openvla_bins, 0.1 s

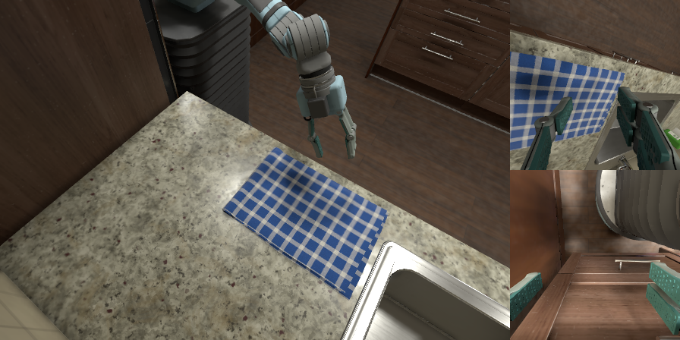R -572 -427 1217, -3 53 85, 82 49 -28, 120. L 171 -48 608, 35 78 53, 87 -7 -48, 57. Camera 1527, 3 -53 -85

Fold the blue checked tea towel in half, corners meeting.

128 128 128 128 128 128 255 130 130 128 132 141 133 86
